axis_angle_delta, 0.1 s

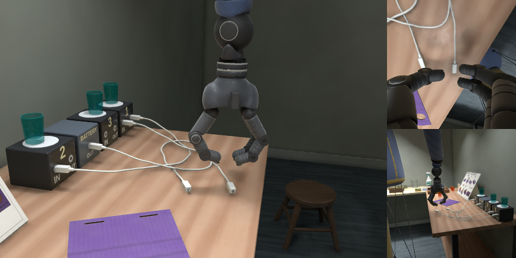R 470 151 62, -4 4 -100, -62 -79 -1, 26, tips 0 -25 158, 15 23 160, -15 23 160. Camera 11 694 365, 68 -66 -31, -69 -72 2

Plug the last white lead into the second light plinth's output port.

position: -0.6 -0.7 -0.6; rotation: -0.09 0.01 1.00 4.0; gripper: 2.6; index: 0.0 0.1 0.0; middle: 0.0 0.0 0.0
